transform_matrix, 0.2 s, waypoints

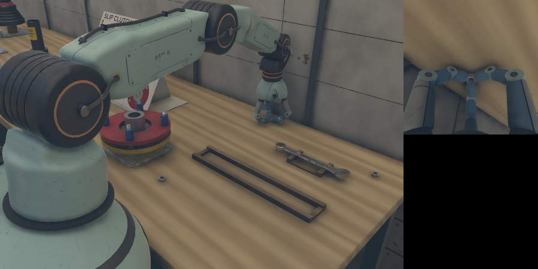R 691 122 -1, 8 1 -100, -30 96 -1, 13, tips 0 -14 131, 14 7 131, -11 7 131. Base. Camera -217 -504 544, 61 63 -48, 72 -70 0
matrix: -0.952 -0.295 0.078 0.691 -0.295 0.955 0.013 0.122 -0.079 -0.011 -0.997 -0.001; gripper: 0.013; thumb: 0.000 -0.014 0.131; index: 0.014 0.007 0.131; middle: -0.011 0.007 0.131
base: 0.000 0.000 0.000

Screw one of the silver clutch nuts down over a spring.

matrix: -0.946 -0.312 0.090 0.689 -0.312 0.950 0.015 0.123 -0.090 -0.014 -0.996 0.020; gripper: 0.000; thumb: 0.000 -0.010 0.129; index: 0.006 0.004 0.127; middle: -0.005 0.003 0.127
